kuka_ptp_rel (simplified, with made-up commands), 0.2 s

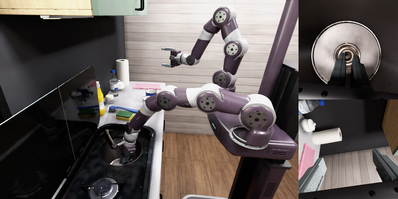R joints 37 -9 27 137 0 -61 90, 399 -450 1249, 79 -61 -8, 6 -6 100, 94. L joints -19 83 6 57 -31 27 -95, 586 57 774, 25 16 -96, 62 -78 3, 15. Torso joints 781. Camera 379 752 1504, 9 -90 -43, -99 -10 1

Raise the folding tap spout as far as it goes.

R: PTP_REL {A1 -0.10, A2 0.00, A3 -0.02, A4 -0.02, A5 0.12, A6 0.05, A7 -0.07}
L: PTP_REL {A1 1.19, A2 -7.15, A3 2.61, A4 7.71, A5 3.94, A6 -7.14, A7 0.27}
